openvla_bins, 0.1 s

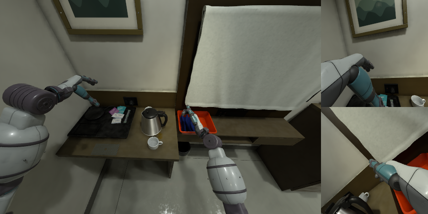R 135 77 756, -89 -11 45, 40 -66 63, 0, tips 83 118 98, 33 101 130, 7 105 137. L -355 -78 578, 31 25 92, 32 88 -35, 119, tips 21 14 152, 30 -130 154, 6 -130 154. Base. Head 2 42. Camera 1471, 0 -74 -67

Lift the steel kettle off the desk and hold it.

116 132 134 129 123 132 0 128 128 128 128 128 128 128 128 128 128 128 128 128 128 128 255 128 128 128 128 128 128 128 128 128 128 128 128 128 128
